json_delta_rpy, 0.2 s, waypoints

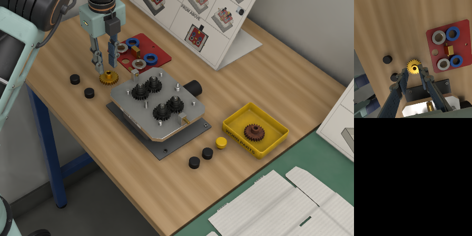R 473 278 62, 0 1 -100, 99 11 1, 30. Base. Camera 56 -583 939, 40 52 -75, 83 -56 6

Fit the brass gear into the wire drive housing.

{"arm": {"position": {"x": 3.8, "y": -2.4, "z": -16.7}, "rotation": {"roll": -0.1, "pitch": -0.1, "yaw": 0.0}, "grip": 0.21}, "base": {"forward": 0.3, "left": 0.2, "turn_left": 0.0}}
